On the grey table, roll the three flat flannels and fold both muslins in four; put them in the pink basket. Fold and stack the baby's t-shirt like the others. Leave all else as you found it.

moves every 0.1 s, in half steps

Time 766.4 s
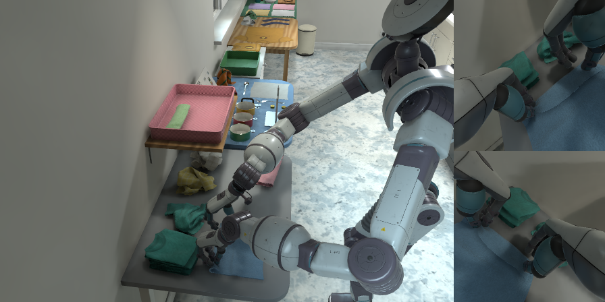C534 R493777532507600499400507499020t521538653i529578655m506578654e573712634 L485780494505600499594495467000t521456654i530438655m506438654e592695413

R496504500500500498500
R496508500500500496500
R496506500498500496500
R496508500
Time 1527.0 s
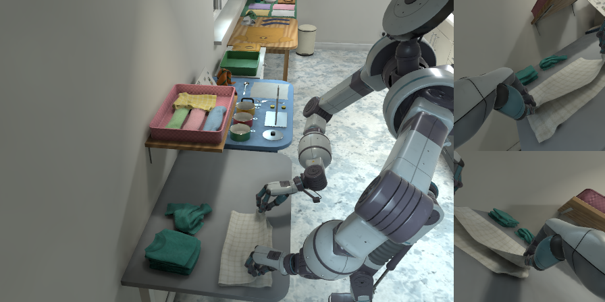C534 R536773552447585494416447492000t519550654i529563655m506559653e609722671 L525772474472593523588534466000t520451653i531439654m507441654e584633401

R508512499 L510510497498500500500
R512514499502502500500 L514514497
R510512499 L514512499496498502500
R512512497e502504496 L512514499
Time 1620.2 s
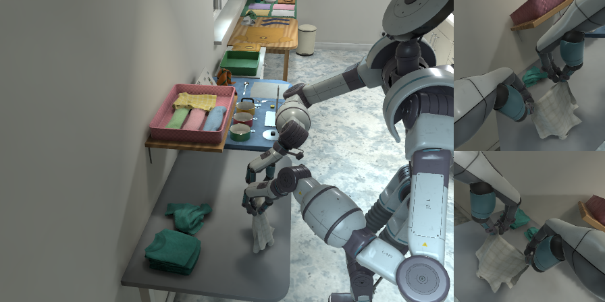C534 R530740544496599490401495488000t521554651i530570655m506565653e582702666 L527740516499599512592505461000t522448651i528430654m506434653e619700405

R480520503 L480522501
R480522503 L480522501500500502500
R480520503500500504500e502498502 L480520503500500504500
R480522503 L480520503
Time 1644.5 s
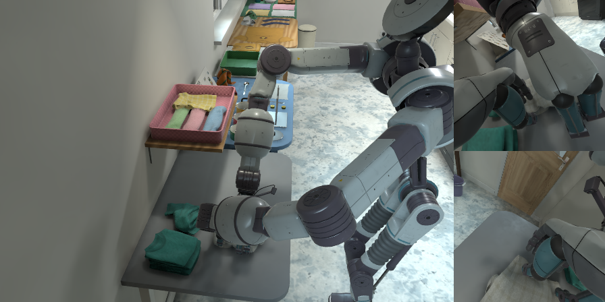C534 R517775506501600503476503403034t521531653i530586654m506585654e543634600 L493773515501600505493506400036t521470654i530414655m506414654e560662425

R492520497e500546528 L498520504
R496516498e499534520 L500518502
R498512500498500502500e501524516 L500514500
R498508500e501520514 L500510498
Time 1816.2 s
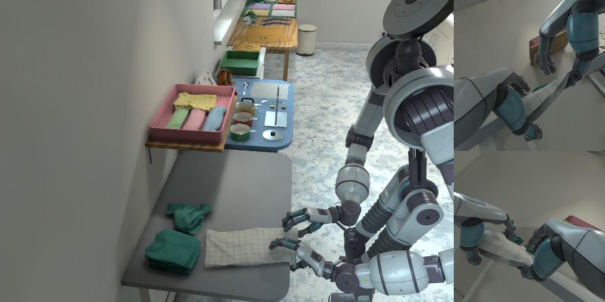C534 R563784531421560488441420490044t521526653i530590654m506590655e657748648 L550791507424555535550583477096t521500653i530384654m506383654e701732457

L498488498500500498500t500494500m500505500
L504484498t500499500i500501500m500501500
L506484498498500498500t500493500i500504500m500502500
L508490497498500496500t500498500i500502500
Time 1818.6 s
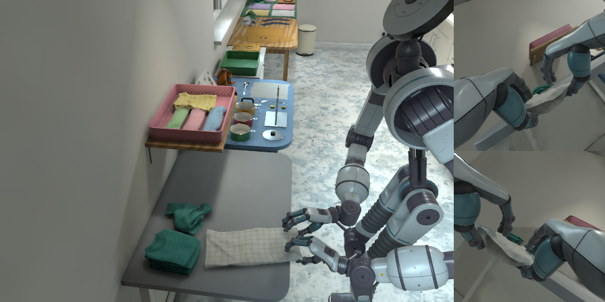C534 R563784531421560488441420490044t521526653i530590654m506590655e657748648 L563784504428560534555580475045t521474654i530410655m506409655e712723452

L508494497t500499500i500501500m500501500
Lt500501500i500499500
Li500499500
Lm500501500
hold
Rt500502500m500498500 Lt500498500i500502500m500502500
R502500500m500499500 L502500500t500497500m500501500
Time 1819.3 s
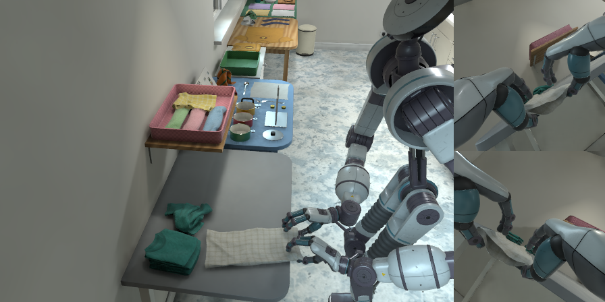C534 R563784531421560488441420490043t521526653i530590654m506590655e657748648 L563783504428560534555580475043t521474653i530411655m506410655e713722451

R504500500t501509499i500496500m500497499 Lt501490498i500506499m500503499
Rt500503500i500498501m500497500 L504500498t500497500i500503500m500503500
R504500502t500503500i500496500m500495500 Lt500497500i500502500m500502500
R504500502t500502500i500495500m500496500 L504498498t500490498i500507499m500504499
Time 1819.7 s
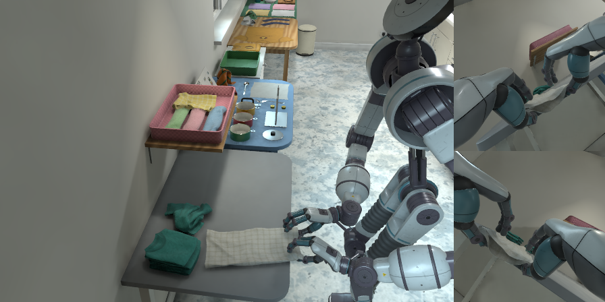C534 R564784531421560488441420490035t522531653i530587655m506586655e658748648 L564783504428560534555580475034t522469653i530415654m506413654e714721451

R504500502t500504499i500496499m500499499 L504498500t499499500i500502500m500502500
R504500500t501514497i500491498m500496499 L504500500t499499501i500503501m500504501
R504500500t500501500i500498500m500497500 L504500498t500501502i500502501m500503501e504500506
R504500500t499500501i500498501m500497501 L504500498t500497500i500505500m500505500
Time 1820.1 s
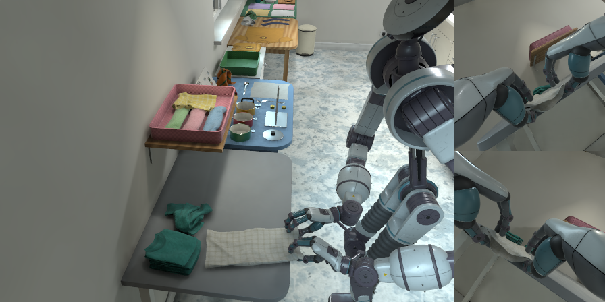C534 R565783531421560488441420490020t522540652i530579653m506581654e658748649 L565783503428560534555580475026t521465653i530419655m506417655e714721452

R504500502t499498502i500499501m500497501 L504500498t500495500i500505500m500506500
Rt500502501i500496500m500496500 Li500504500m500505500
R504500500t500504500i500495500m500495500 L502500498t500493498i500505498m500502499
R504500500t500505500i500496500m500495500 L504500500t502481494i500513495m500506497
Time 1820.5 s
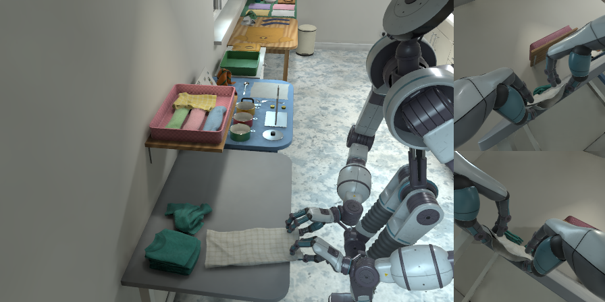C534 R565783531421560488441420490017t522539653i530576654m506577654e659748649 L565783503428560534555580475014t521459653i530426654m506423654e715721452

R504502500t500505500i500496500m500495500 L506502500t503472489i500519493m500509496
R504502502t500504500i500495500m500495500 L504504500t503476491m500509497
R504502502t500505500i500495500m500495500 L504504498i499514495
Rt500505500i500495500m500495500 Lt502479491i499515494
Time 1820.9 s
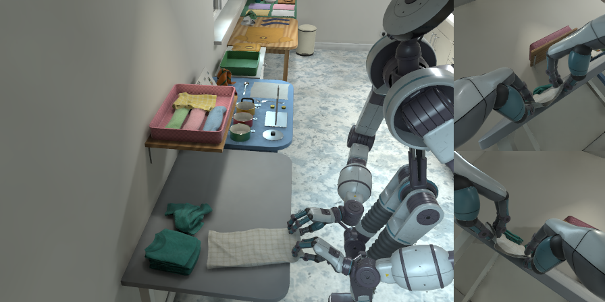C534 R566784531421560488441420490005t522545653i530571655m506570655e659748649 L566783503428560534555580475000t522449650i530431653m506430652e715720452

Rt500505500i500495500m500495500 Lt502479491i499517494m500505499
Rt500505500i500495500m500495500 Lm500506498
Rt500505500i500494500m500494500 Lt502478490i498518493
Rt500507499i500493499m500494499 Lt502476490m501506498
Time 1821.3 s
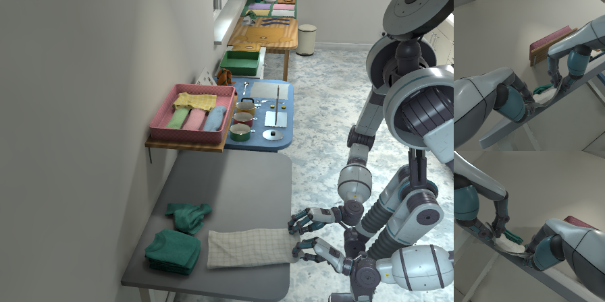C534 R566784531421560488441420490000t522547655i530567656m506566656e659748649 L566784503428560534555580475000t522449651i530431654m505431652e715720452

Rt501514495i499491496m500495497 Li499518493
Rt502528490i499483493m500490495 Lm501506498
Rt504538484i498476489m501487493 Li499519492m500507497
R500502500 Lt502475489i498519492
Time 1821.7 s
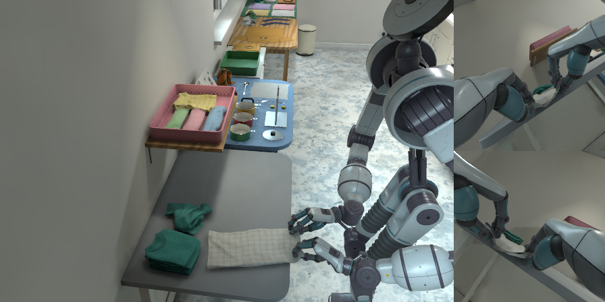C534 R566784531421560488441420490000t522548654i531565656m505564655e659748649 L566783503428560534555580475000t523449651i531431654m506431653e715720452

Ri497476489
hold
hold
hold
R498492498500500496500 L496488500498500496500
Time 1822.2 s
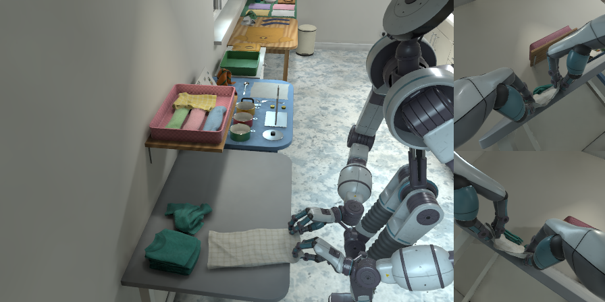C534 R566783531421560488441420491000t523549654i531565656m506564655e659748649 L566784503428560534555580475000t523449651i531432654m506432653e715720452

R496482498502500494500 L492478503496500494500
R494476498501500492500t503536484 L490472505496500494500
R494474498501498492500 L490474505497500492500
R492470501499498490500 L488472503497502490500
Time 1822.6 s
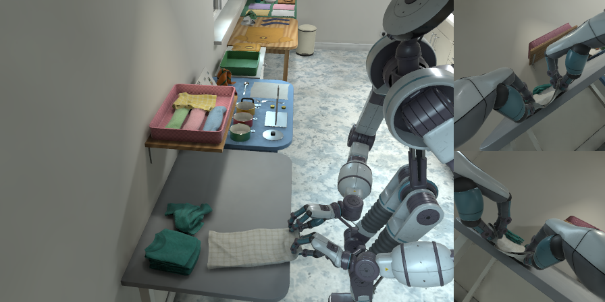C534 R565779531425565488436424489000t522550654i531565655m507562654e660748650 L564778504431565532559576473000t523449651i531432654m506432653e715718448

R492468503499498488500 L486468503497502488500
R492466503499496486500 L486466503497502486500
R492468503499496486500e489494515 L486468505497502486500
R494478502499498490500 L492480503497502490500
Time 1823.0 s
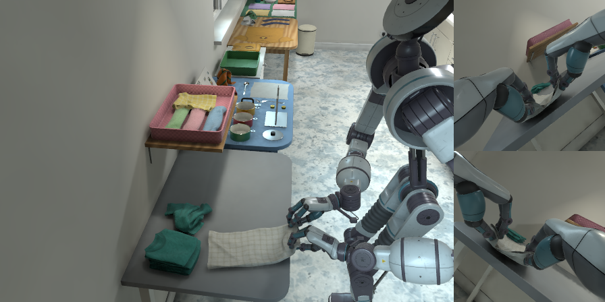C534 R564773532431571486430430489000t522550654i531565656m507562654e659747652 L562772504438572532565569470000t523449651i531431654m506432653e711714438

hold
hold
hold
hold
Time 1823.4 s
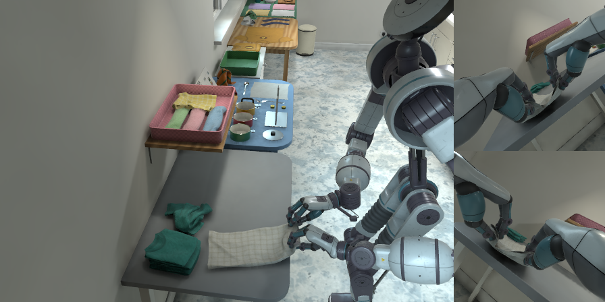C534 R564772532432572486429431488000t522550654i531565656m507562654e659747652 L562772504439573532566569469000t523449651i531431654m506432653e710713436

R490484505499500492500 L488484503497502492500
R482468507499500484500 L480466503497502484500
R478456506500500478500 L474456504495502480500
R480460505500498476500e468496502 L478460506494500478500
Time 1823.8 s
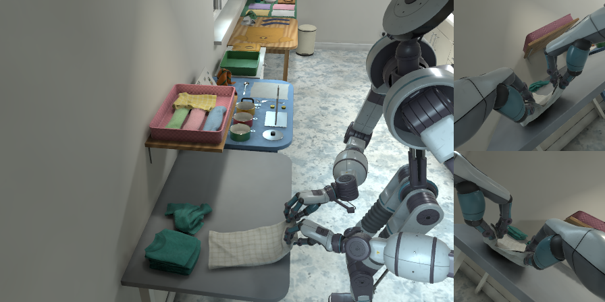C534 R561766533441579486422439488000t522550654i531565656m507562654e657746653 L559766505448579531572561467000t523449651i531431654m506432653e703709426

R480458505500498478500e462496503 L476458506493500478500
R480458507500500478500e460496499 L476456506494500478500m501507497
R480456505498500478500 L478458506494502478500
R480456505498498478500 L478458506495502480500
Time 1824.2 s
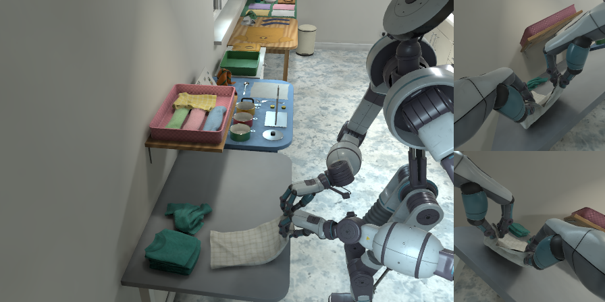C534 R558758534453587485413452488000t523550654i531565656m507562654e649746653 L555758506461588527580547464000t523449651i531431654m506431653e687703412

R478458507500498478500 L478458506493502480500
R480458507500500478500 L476456508494500478500
R480456507500500478500e447498484 L476456508494500478500
R480456505500500478500e445496482 L478456507495500480500e401458457
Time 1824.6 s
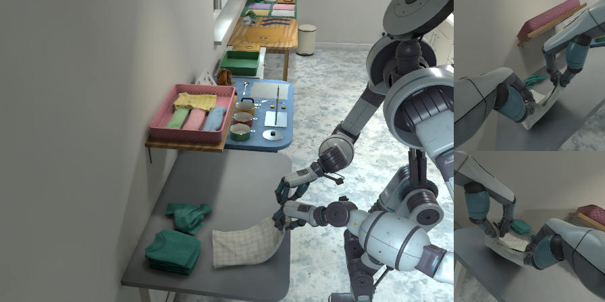C534 R555750535467593484407465487000t523550654i531566656m507562654e640745651 L551750507474594524586534462000t523449651i531431654m506431653e668696401

R478454506498502478500e444496478 L478456507495500480500i498520492
R478454507498502478500 L478454507495498480500
R480458507500502478500 L478456506495498480500t502474489
R480456507500502478500 L478454507495498480500m500508497
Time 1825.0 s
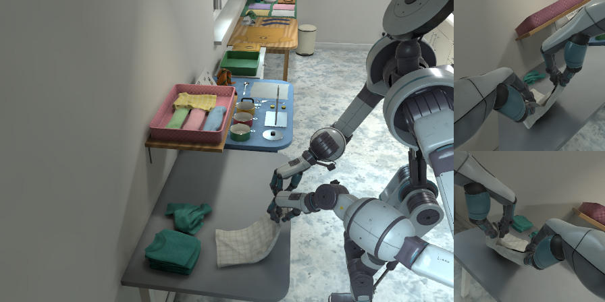C534 R551741537481597484403479488000t523551654i531566656m507562654e629744646 L548741508487597520590520462000t524450652i534433654m506431653e650688395

R480456505498502478500 L476456506494500478500
R478454506499500480500 L478456507496500478500
R478454507501500480500e442486472 L478456507497498480500t502473488m501508496
R480456507500502478500e442484470 L480456507497498480500i495520491
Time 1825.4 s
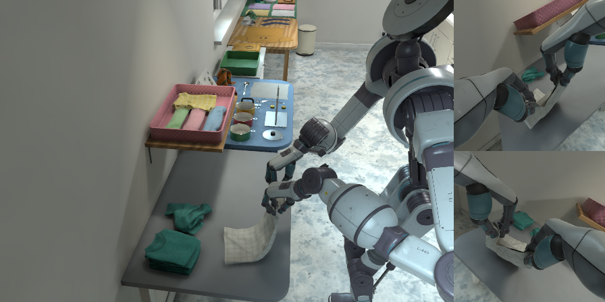C534 R548732538496599484401494489000t523551654i531566656m507562654e619742640 L544732510501599517593506463000t524450652i533432655m506432654e633683393

R482456507500502478500 L480456505494500478500
R484456505501502480500 L484456505494500478500
R490454505499502482500e441476482 L490454507497498482500
R496454504499502484500e432464503 L496454504497498486500t505473489
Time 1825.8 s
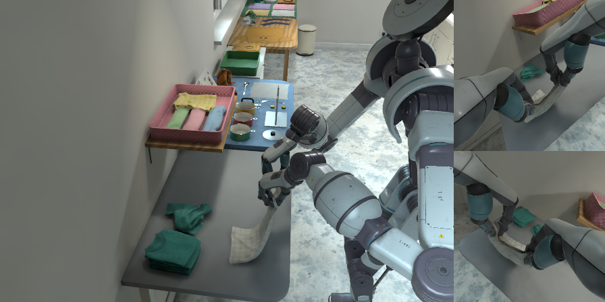C534 R546724539509598483401507490000t523551654i531566656m507562654e608739634 L542723511514598514593492463000t520450651i526431654m506434652e621684396

R500452504499500486500e429454513 L500452504497498486500
R502452504499500486500e433454513 L502452504497498486500
R502452504499502486500e437452510 L502454502497498486500
R502452502499502486500e441452510 L502456502497500486500i503522491m500507497
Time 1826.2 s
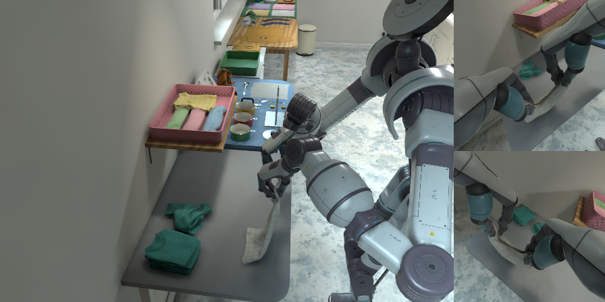C534 R547714540517597482402516491000t523551654i531566656m507562654e595730637 L543714511523597512592483465000t520449652i527431655m506433653e613683398

R502452502499502486500e441448512 L502452502499500486500
R504454504499502486500e441444516 L504454502497498486500t504473488
R504454504499502486500e440436524 L504454502497498486500
R504452504499502486500e440430528 L504454504497498486500
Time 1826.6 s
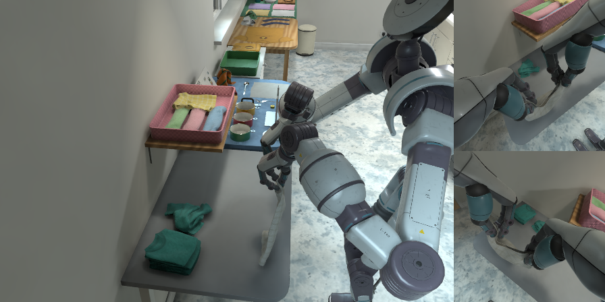C534 R548704540526595481403525492000t523551654i531566656m507562654e583719640 L544704511531594511590474466000t522446651i537435654m506434652e606683401

R504454504499502484500e446430528 L504454502497498486500i492518492
R508460501497502484500e456438525 L508460501497498486500
R514464499497502486500e465446522 L514466499499498486500
R522472498497502486500e471454520 L522472498499500486500i499522490m501507497
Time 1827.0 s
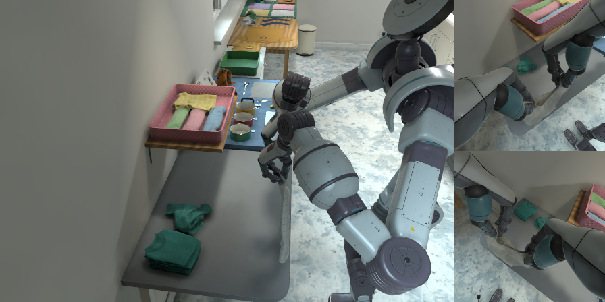C534 R551696540535592480406534493000t523551654i531566656m507562654e573706645 L547696512540591510588465468000t519446651i529432655m505434653e599682403

R526476496495502486500e477458520 L528476496499498486500
R530480496495502484500e481462521 L530480496499498486500t506475489
R530484496495502484500e484460523 L528484496499498484500
R530488496497502486500e486460525 L528488496499500484500i495520491
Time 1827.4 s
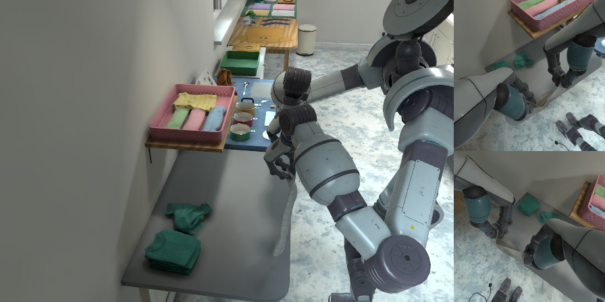C534 R557692539543587477410543494000t523551654i531566656m507562654e569697649 L553692511549587510584456469000t520446651i533433655m505433653e598681403

R528498498497502486500e492466529 L528498494501498486500
R528504496495502488500e496468530 L528502494501498488500
R528512496495502488500e498472534 L530512494501498490500i500522490
R528516498495502490500e500472534 L530514496499498490500
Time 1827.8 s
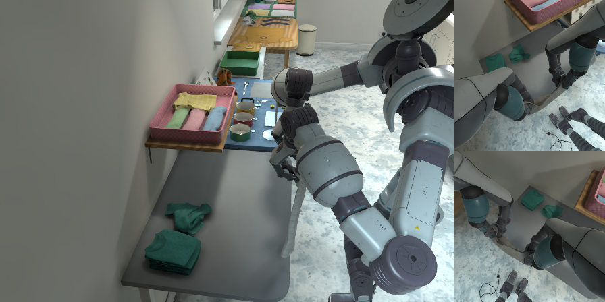C534 R563693538550583474413550494000t523551654i531566656m507562654e567690655 L559693510555583512581450470000t517446651i527432655m505433654e600679401

R528518498495502490500e500472532 L528516496499498490500
R526516498495502490500e502472530 L526516496499498490500
R516512499497502492500e501482520 L516512497499498492500
R506504500
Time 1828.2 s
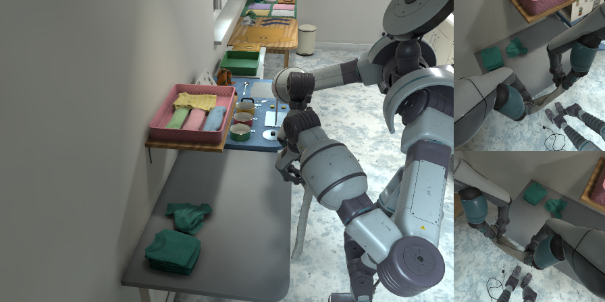C534 R568696538553580472416554494000t523551654i531566656m507562654e567685661 L564696509560579512578445471000t517446651i527432655m505433654e603678399

hold
hold
hold
hold
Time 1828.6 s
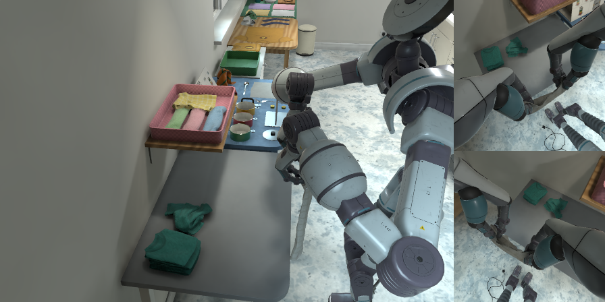C534 R568696538554580472416554494000t523551654i531566656m507562654e567685661 L564696509560579512578445471000t517446651i527432655m505433654e603678399

hold
hold
hold
hold
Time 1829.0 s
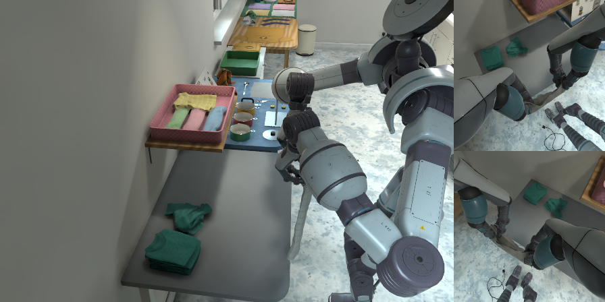C534 R568696538554580472416554494000t523551654i531566656m507562654e567685661 L564696509560579512578445471000t517446651i527432655m505433654e603678399

R500500500
hold
hold
hold
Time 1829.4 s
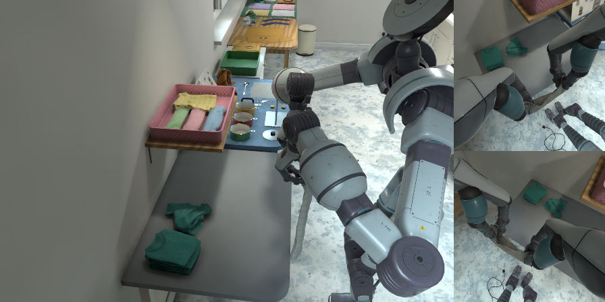C534 R568696538554580472416554494000t523551654i531566656m507562654e567685661 L564696509560579512578445471000t517446651i527432655m505433654e603678399

hold
hold
hold
hold
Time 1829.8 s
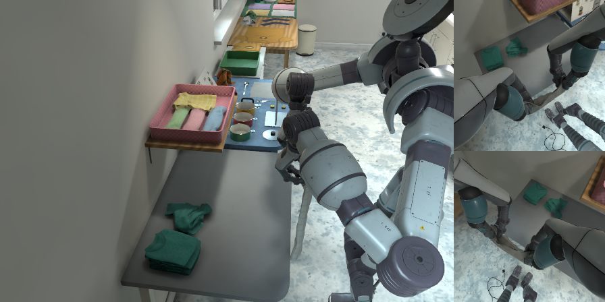C534 R568696538554580472416554494000t523551654i531566656m507562654e567685661 L564696509560579512578445471000t517446651i527432655m505433654e603678399

hold
hold
hold
hold
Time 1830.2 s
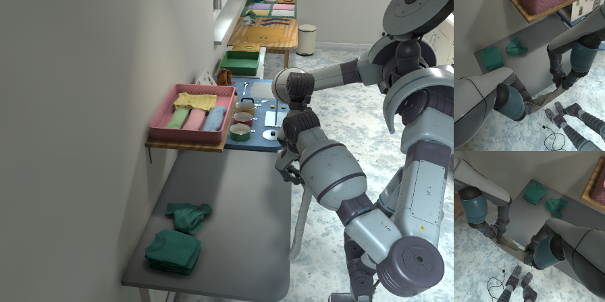C534 R568696538554580472416554494000t523551654i531566656m507562654e567685661 L564696509560579512578445471000t517446651i527432655m505433654e603678399

hold
hold
R502502500 L502502500
R506510500e502496506 L506510498
R510518499500500498500e503490512 L512518497500500498500
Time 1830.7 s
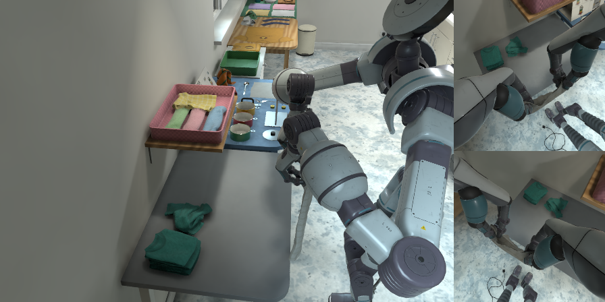C534 R568697538554579472416554494000t523551654i531566656m507562654e568685661 L564697509560579512578445471000t517446651i527432655m505433654e604678399

R512524499e503488516 L514524497
R510526499500500498500e503490514 L512528499500500498500
R506528500500500500500e505498510 L506528500
R500528500502500502500 L502528500498502504500
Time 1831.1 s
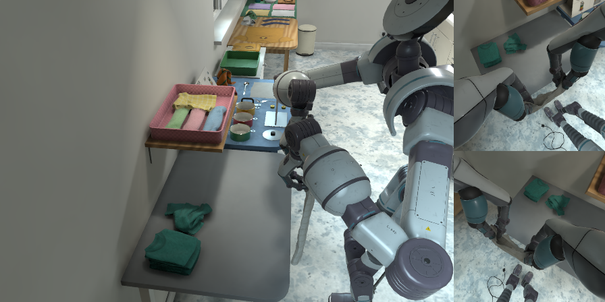C534 R570703538554579472417555494000t523551654i531566656m507562654e568683664 L566702509561578512578444471000t517446651i527432655m505433654e607678398

R496528500502498504500 L496528500498502506500
R490526501502498506500 L492526501500502506500
R484520503501498510500 L486518501501502508500
R480512503501498512500 L480512503501502512500
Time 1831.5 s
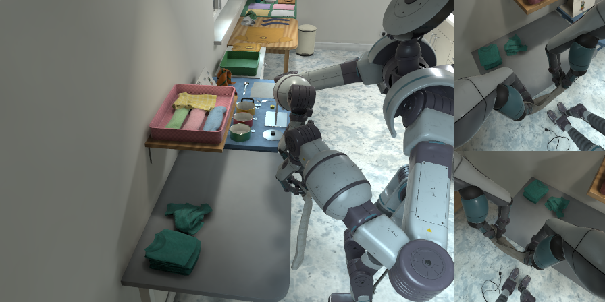C534 R568708538551582474414551493000t523551654i531566656m507562654e569685664 L564707509557581511580448470000t517446651i527432655m505433654e609680398

R476504506501498514500 L476506504501502514500
R472502504503500514500 L472504504501500514500
R472502504503500514500 L470504502503500514500
R472504504503498514500 L472504502503502514500
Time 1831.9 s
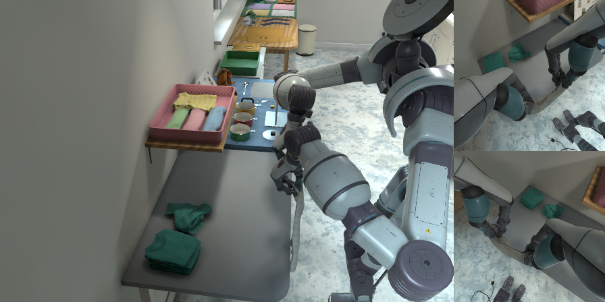C534 R562709539543587476410543493000t523551654i531566656m507562654e569683665 L558708510549586512584456469000t517446651i527432655m505433654e609681398

R472506504501498514500 L472506504501502516500
R472508504503498514500 L472506504501502516500
R472510506503498514500 L472510504501502516500
R472510506503498516500 L472510504501502516500
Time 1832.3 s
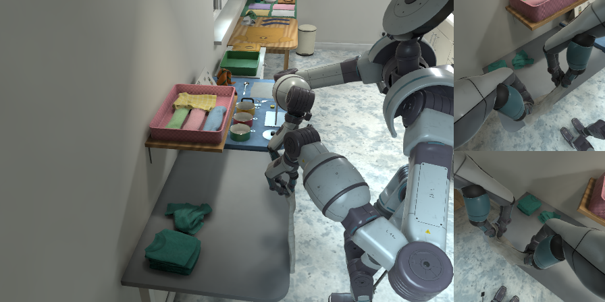C534 R556710540535591478406534492000t523551654i531566656m507562654e569682665 L552710511540591512588466467000t517446651i527432655m505433654e609682399

R472510504503500516500 L472512504499500516500
R474512504503500516500 L472514502499500516500
R474516504503500514500 L474518502501500514500
R476520506503498512500 L476520502501502514500
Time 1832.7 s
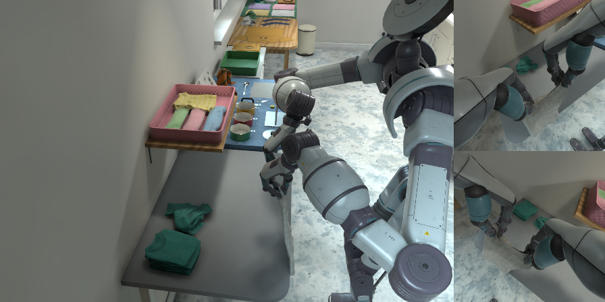C534 R550713540525595480403524492000t523551654i531566656m507562654e569682666 L546713512531594512591475466000t517447651i527432655m505433654e610684399

R478522506501500512500e505498510 L478522502501502512500
R478524506501500512500e507500510 L478524502501500512500
R478524506501500512500 L480526501503500512500
R478522504501498512500 L480524501501500512500
